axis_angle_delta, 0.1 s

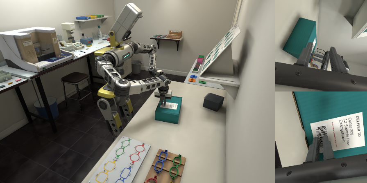R 444 -102 88, -2 26 -97, 100 9 0, 10. L 396 129 136, 78 -60 -17, 14 -11 98, 40. Base. Camera 693 -1082 736, -36 80 -48, 91 41 -2

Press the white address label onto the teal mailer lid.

right position: -0.3 -2.9 4.2; rotation: -0.66 0.63 -0.40 0.2; gripper: 2.3
left position: 0.0 0.0 0.0
base: 0.0 0.0 0.0
